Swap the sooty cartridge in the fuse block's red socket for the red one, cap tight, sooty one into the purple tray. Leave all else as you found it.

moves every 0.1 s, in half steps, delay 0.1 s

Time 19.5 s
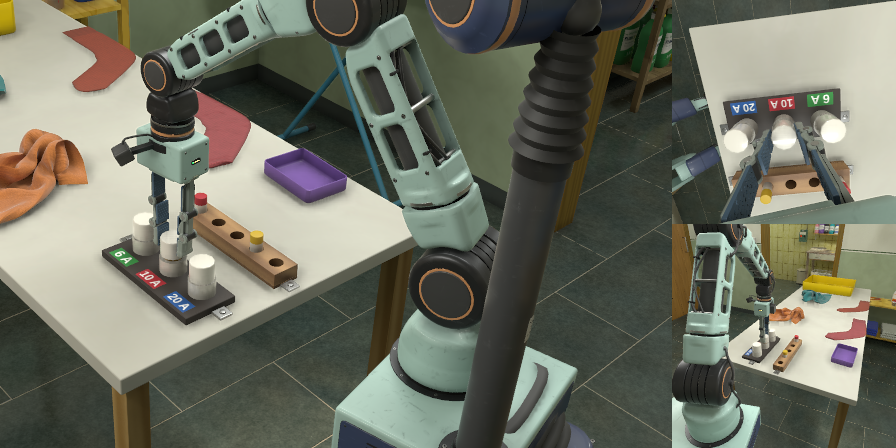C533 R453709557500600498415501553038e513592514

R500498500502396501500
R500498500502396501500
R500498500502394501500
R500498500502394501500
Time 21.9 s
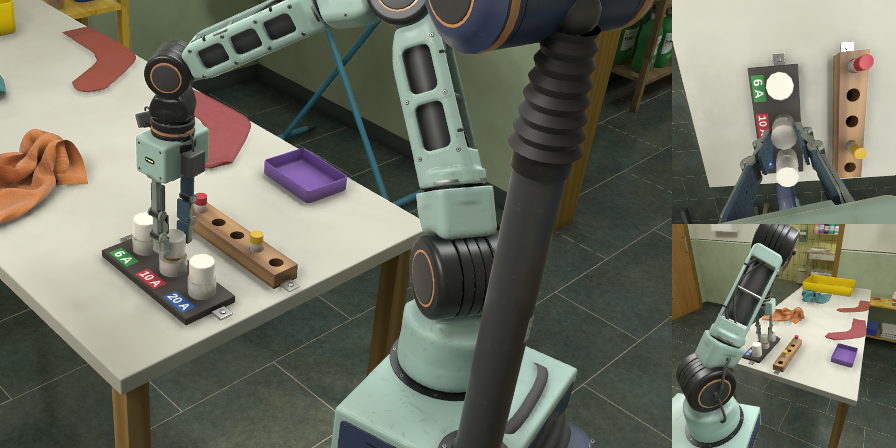C533 R452708557499600500553500585038e530599541

hold
hold
hold
R501488498
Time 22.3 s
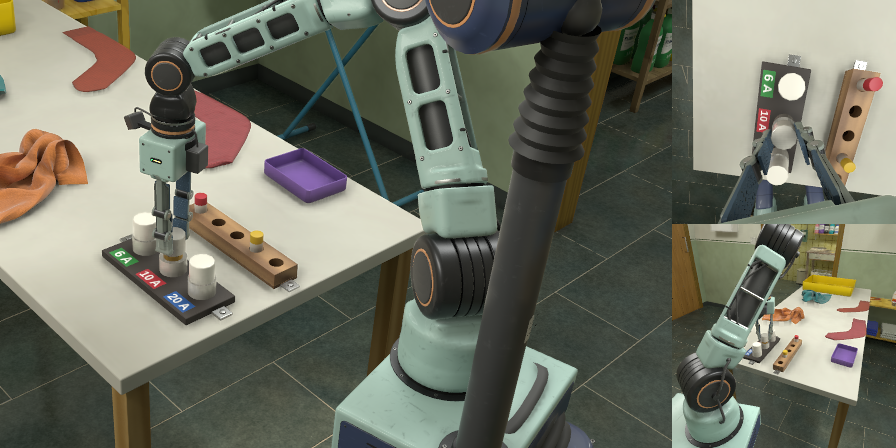C533 R452707557499600500538500592038e531599542

R501474498
R496458495
R488452488
R467462469500502500500
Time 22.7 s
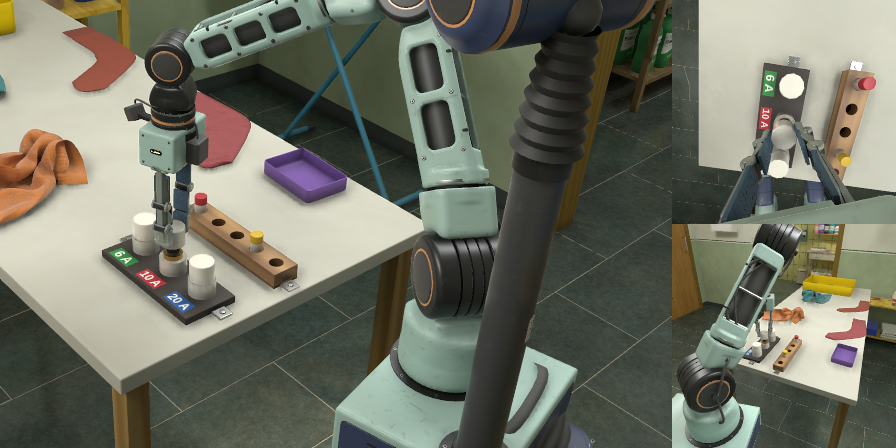C533 R452702556499600500538500592038e532598541

R447480449500504500500
R431498435500506500500
R426512432500508500500
R440534445500508500500
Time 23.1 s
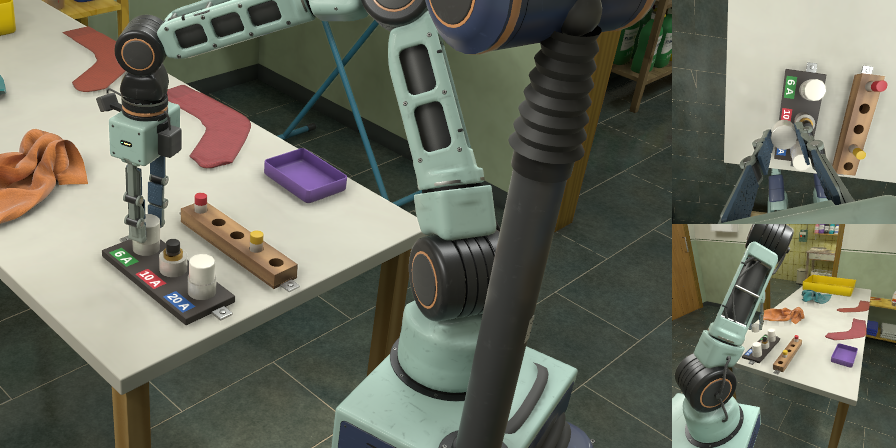C533 R442697547499600500541500591038e525598538

R460556462499506502500
R481572481
R492580493501502503500
R498564499
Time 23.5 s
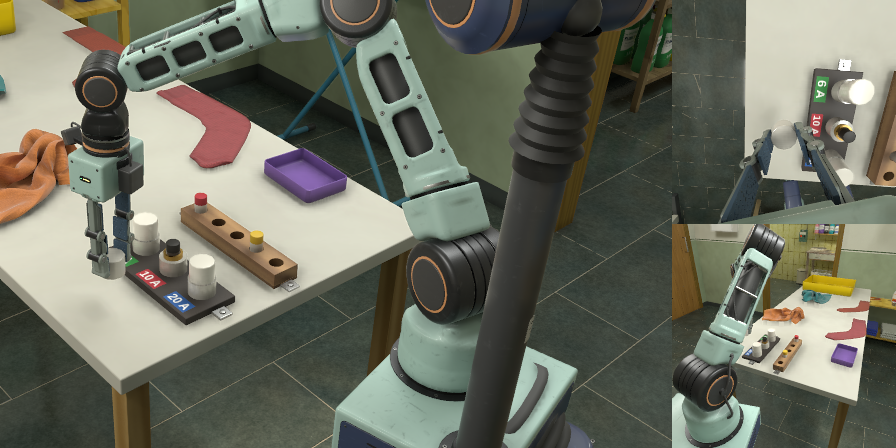C533 R432708538500600500545500589038e514604539

R502546501
R502530501
R500518500
R500508500
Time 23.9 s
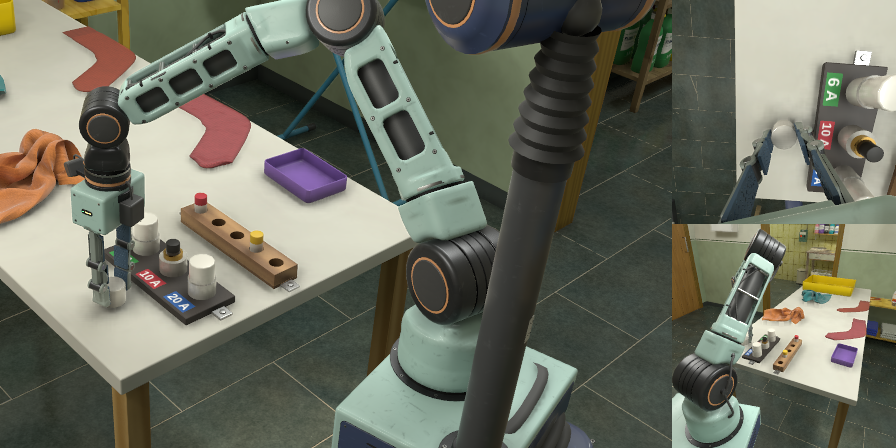C533 R432719538499600500545500589038e511608541

hold
hold
R500500500
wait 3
R500500500500500500514
hold
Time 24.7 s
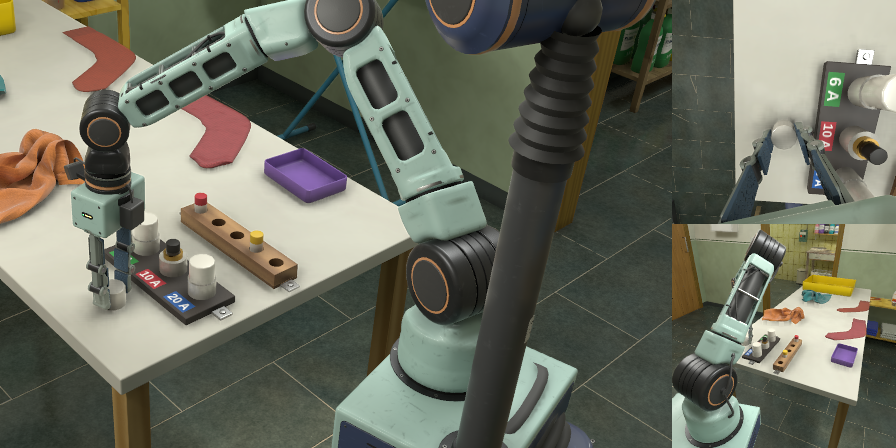C533 R432720537499600500545500589038e510608541

hold
hold
hold
hold
R500488500
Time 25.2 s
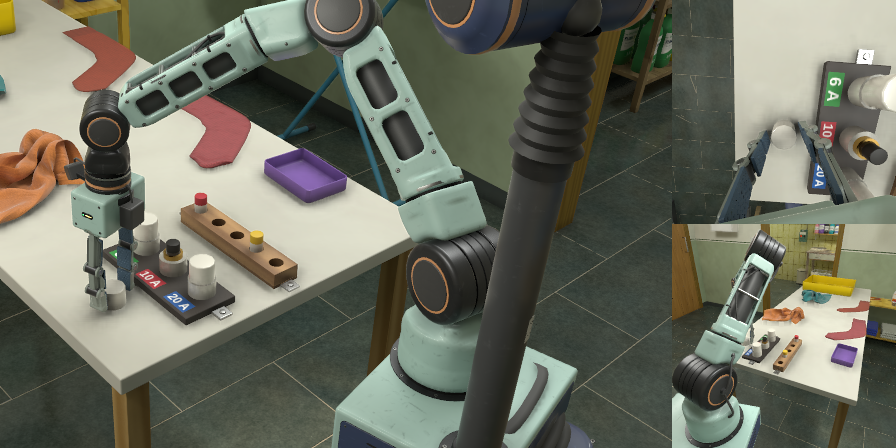C533 R432720537499600500545500589052e510608541

R500472500
R502444501
R505424503
R519424516
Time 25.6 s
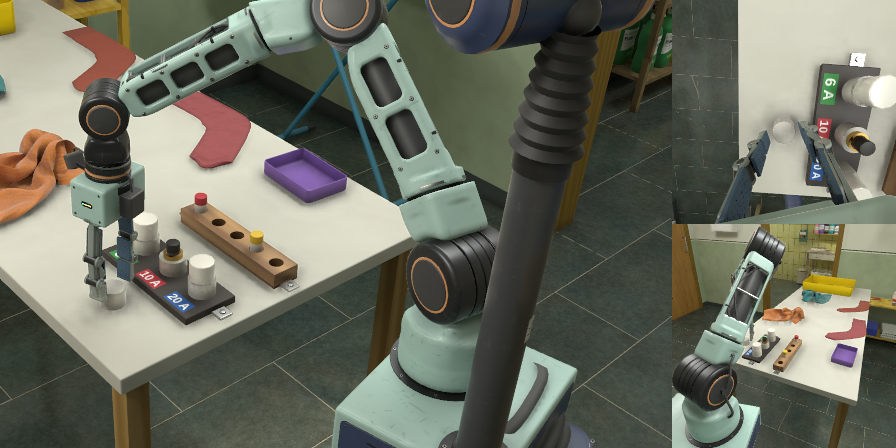C533 R432714538499600500545500589052e513605539

R536438533
R559460554
R572484567498500499488
R568506566
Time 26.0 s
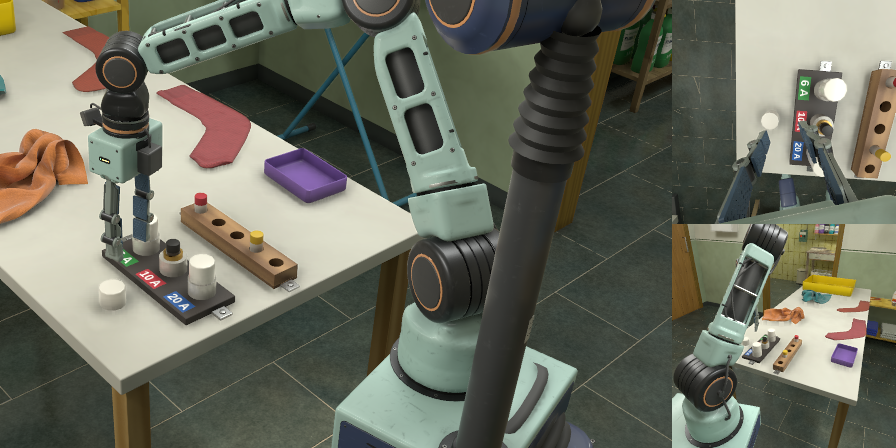C533 R440700545499600500545500589052e523598537

R558520556
R536534533501500498500
R515542514
R504538505
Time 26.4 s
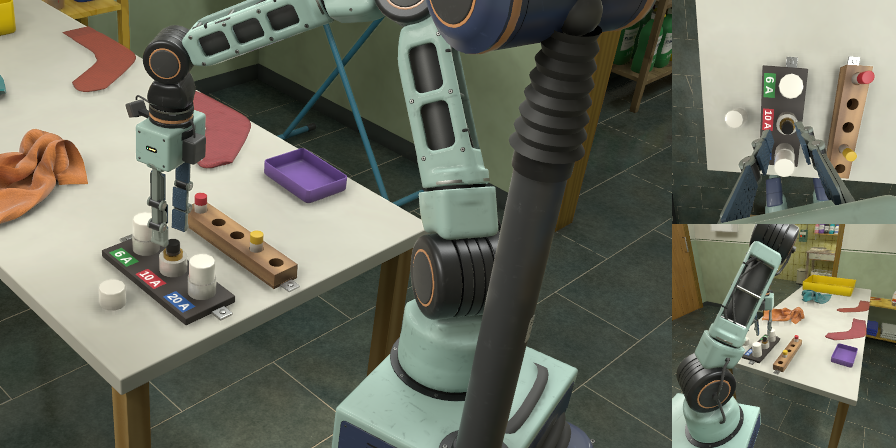C533 R452703556498600500545501589040e532597540

R501526503
R500512500
R500504500
hold
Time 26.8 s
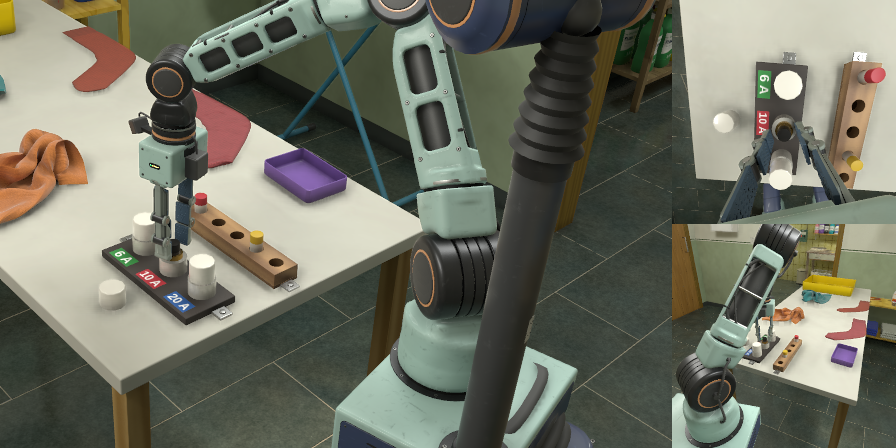C533 R453710557499600500545501589040e530599542

R500500500500500500460
hold
hold
hold
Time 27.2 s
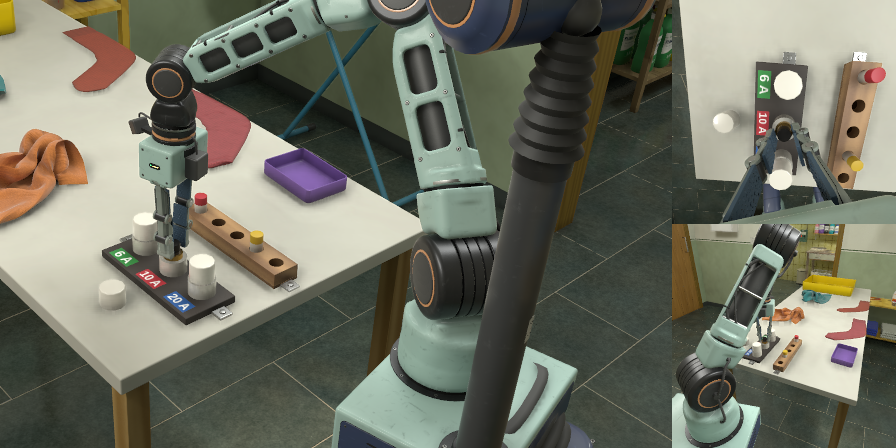C533 R453710557499600500545500589022e530599542

hold
hold
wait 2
R500488500
R500472500
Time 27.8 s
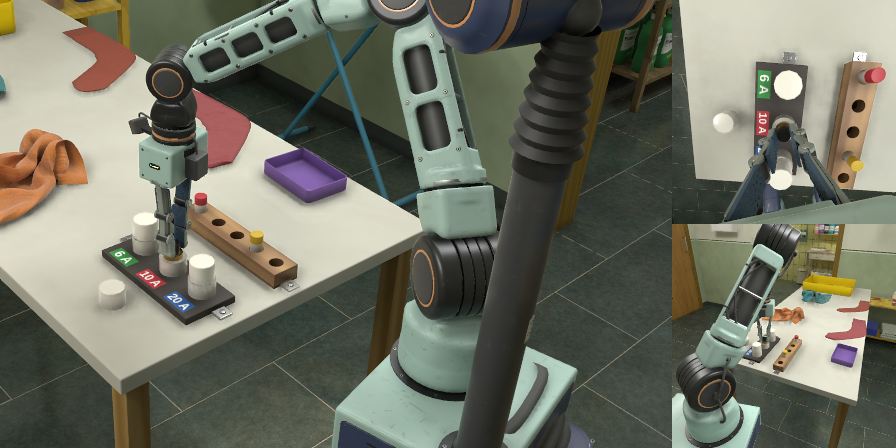C533 R453710557499600500545500589021e530599542

R500452500
R502440501
R508436510500502500500
R517440526500508500500
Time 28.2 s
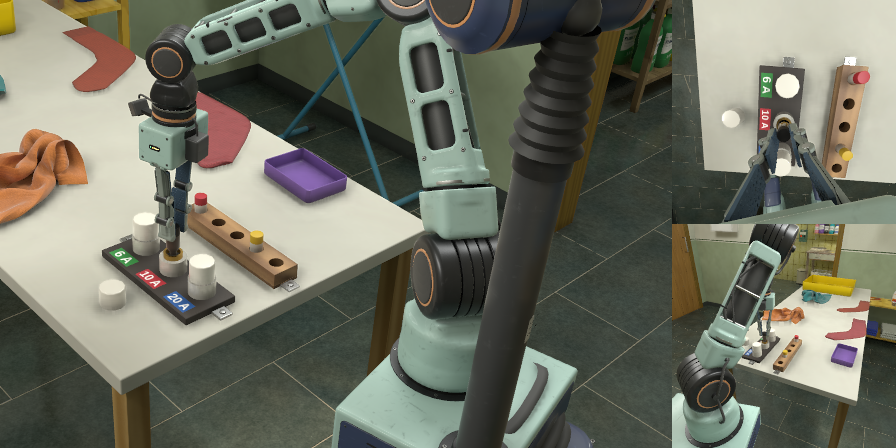C533 R453700557499600500545500589021e533596538

R533458550498516499500
R547476573498526499500
R556490585500534500500
R559496589500538500500
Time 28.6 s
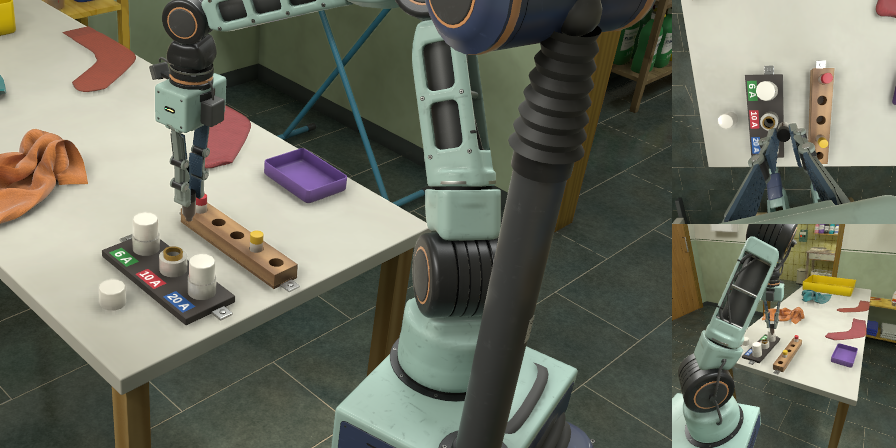C533 R459691567499600500556501583021e538594536

R559500592500542500500
R557502588501544498500
R557500588501546498500
R559500589503548499500
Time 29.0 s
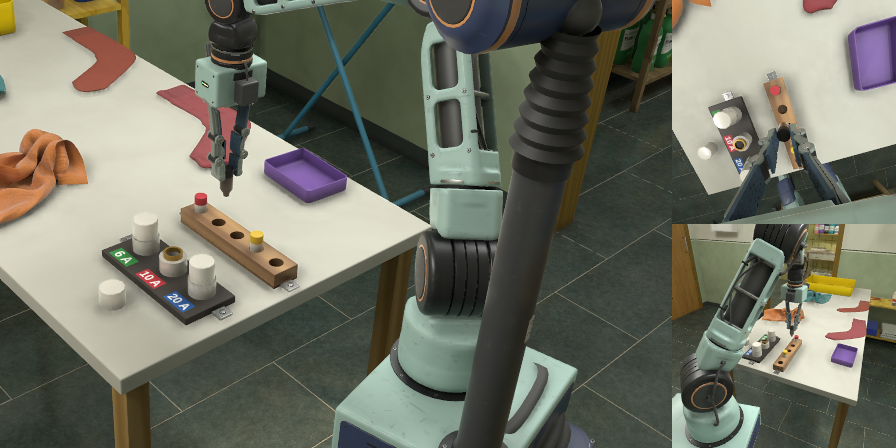C533 R472690587499600499579501562021e543595540

R559500592502550501500
R558500591500548500500
R559500589501546498500
R559500589503544499500
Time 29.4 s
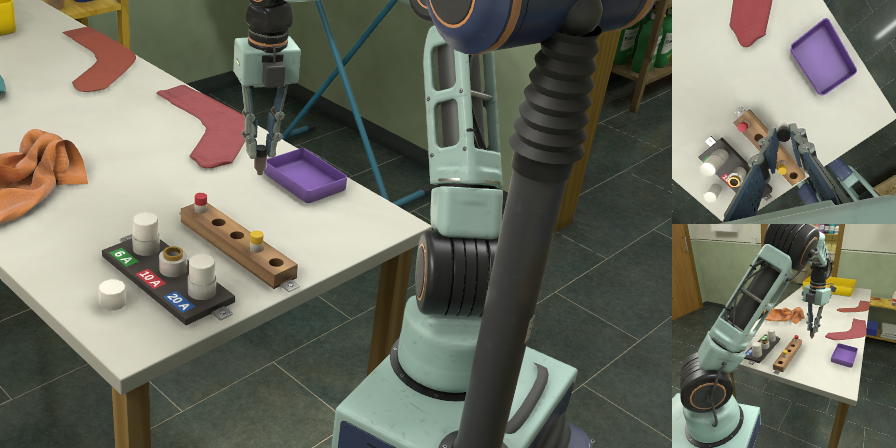C533 R485690606499600500596501529021e545599545

R559500589502540501500e511532539
R559504589500538500500e511540544
R554516584500532500500
R550526579503524499500
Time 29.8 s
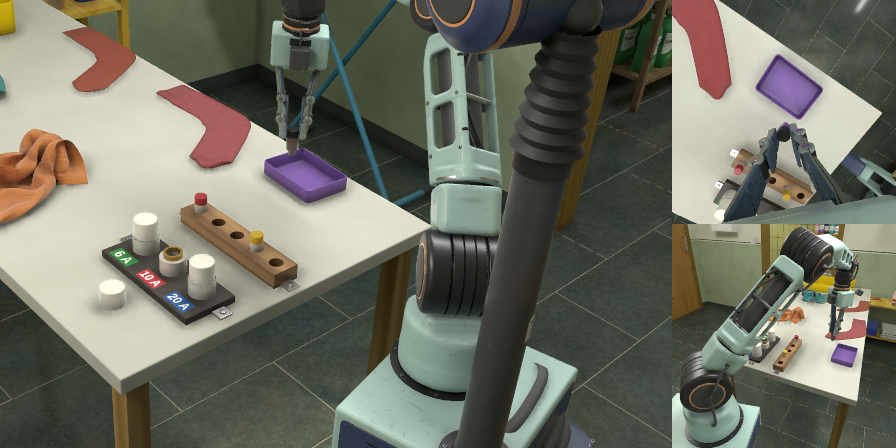C533 R498691626499600500600501498021e547606554

R538536560503512499500
R526542539
R510536518
R503524507
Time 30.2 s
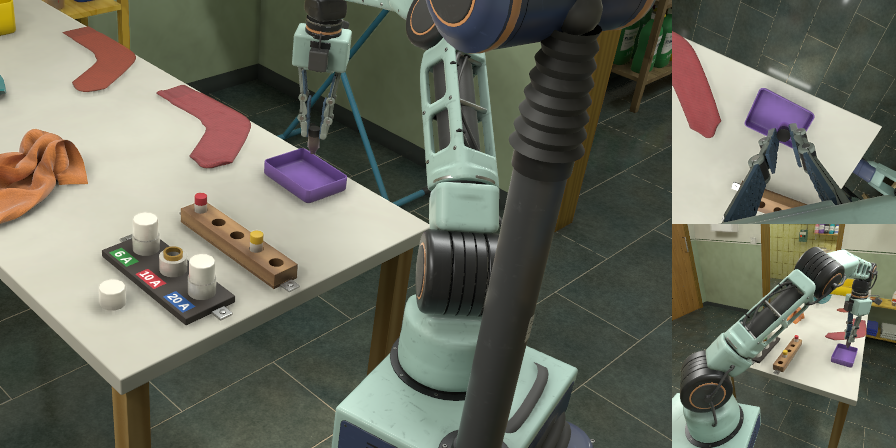C533 R506698639499600500599501487021e547615562

R502512501
hold
R500500500
hold
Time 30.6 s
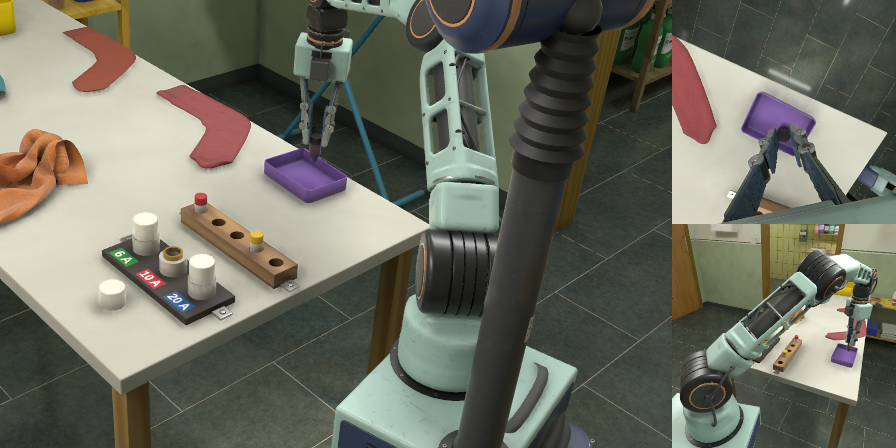C533 R507702640499600501599501487021e548616563

hold
R498508499
R500518500
R500532500
R500538500
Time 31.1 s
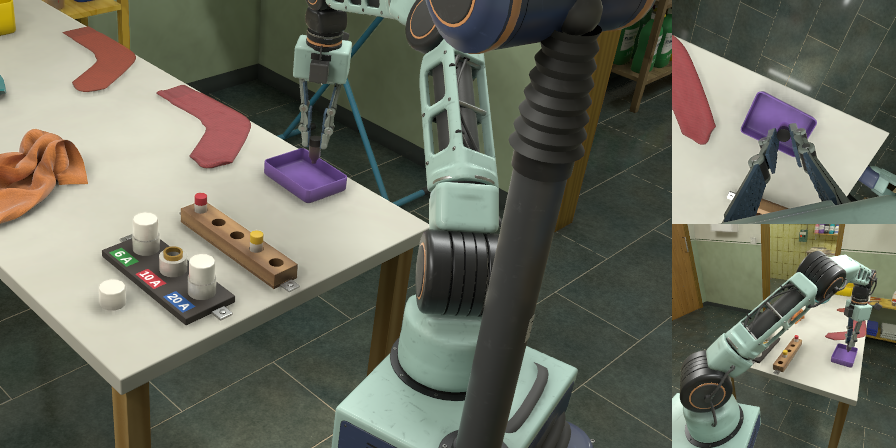C533 R507703640499600501599501487021e548617563

R500534500
R500526500
R500516500
R500512500
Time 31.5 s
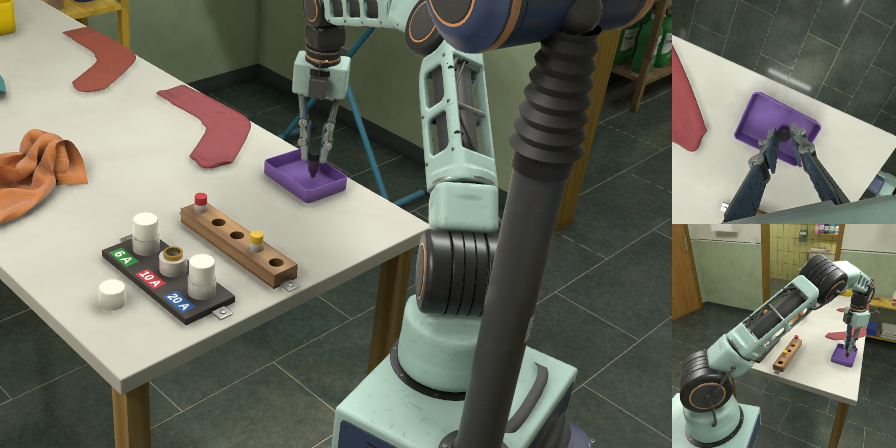C533 R507711640500600501599501487021e548619564

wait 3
R500502500
R500504500
R500506500
R500500500
